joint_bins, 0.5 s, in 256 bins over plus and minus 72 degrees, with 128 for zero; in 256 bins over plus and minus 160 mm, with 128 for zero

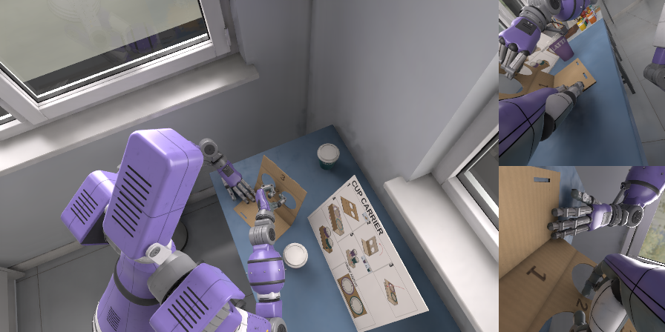R joints 34 27 -41 116 1 -31 -52, 505 -20 98, 92 -6 -38, 7 100 0, 13, tips 18 26 107, 18 65 108, 6 44 63, -10 43 56. L joints 49 41 -38 85 -91 68 99, 427 159 -25, 2 -12 -99, 5 99 -12, 30, tips 55 -104 74, 26 -143 97, 4 -155 100, -18 -145 98. Torso joints 416. Base. Camera 164 -386 1276, 26 39 -88, 68 -72 -12

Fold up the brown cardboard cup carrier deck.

101 116 141 126 93 165 120 0 128 128 128 128 128 128 128 129 127 128 129 128 128 128 128 128 128 128 128 39 128 128 128 129 127 127 129 129 129 129 128 128 128 128 128 128
